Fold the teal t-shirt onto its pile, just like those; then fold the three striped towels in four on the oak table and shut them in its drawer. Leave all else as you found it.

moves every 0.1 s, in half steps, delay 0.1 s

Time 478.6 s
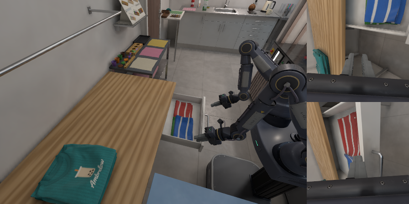C543 R618702452428566522563575481000e655594477 L564688367428566522563575480017e620572358

R520548508503500505500 L495490460
R514552507502500508500 L493490463500500502500
R507552503502500508500 L496490464
R502548501501500506500e499568515 L496490466
R496540501503500505500e500558510 L497490470
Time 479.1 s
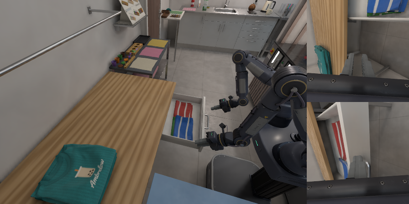C543 R621715454424561523558579482000e655613483 L563685358427565522562576480017e616570349

R492534502503500505500 L496492472
R488528503503500505500 L497492476502500501500
R490522502501500504500 L497494480
R494514499 L499496488
hold
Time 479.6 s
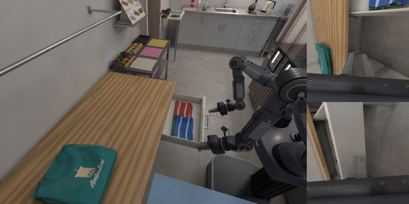C543 R619722455422558524555582483000e654624484 L562683352427564523561577481017e614568343

hold
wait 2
R496498501
R492498502500500502500
R486498503
R482498504
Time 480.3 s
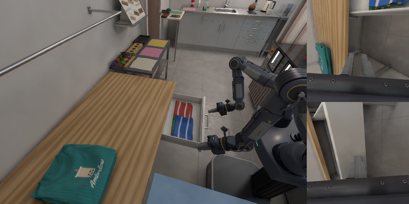C543 R618723456422557524555582483000e654625484 L562683352427564523561577481017e614568343

R477498507
R474498510
R470498511502500501500
R463498511
R461500511500500502500
